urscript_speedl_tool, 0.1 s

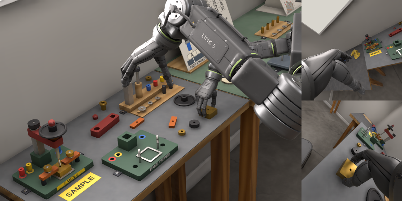R 150 990 1620, 0 100 0, -66 0 -75, 48, tips 13 10 105, 20 71 106, 5 71 105, -8 34 55, -18 33 50. L -41 538 1024, 0 100 0, 97 0 -26, 81, tips 13 10 103, 18 -89 104, 3 -90 105, -11 -90 102, -24 -88 86. Base. Camera 1010, -3 50 87, 100 7 0

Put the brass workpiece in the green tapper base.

speedl(in_tool([0.000, 0.000, 0.000, 0.00, 0.00, 0.00]), a=5) # right
rq_move(111) # right
set_thumb([0.006, 0.106, 0.000]) # right
set_index([0.000, -0.055, 0.001]) # right
set_middle([0.000, -0.056, -0.010]) # right
set_ring([0.000, 0.000, 0.000]) # right
set_little([0.000, 0.000, 0.000]) # right
speedl(in_tool([0.000, 0.000, 0.000, 0.00, 0.00, 0.00]), a=5) # left
rq_move(0) # left
set_thumb([0.000, 0.000, 0.000]) # left
set_index([0.000, 0.000, 0.000]) # left
set_middle([0.000, 0.000, 0.000]) # left
set_ring([0.000, 0.000, 0.000]) # left
set_little([0.000, 0.000, 0.000]) # left
set_base([0.000, 0.000, 0.00])
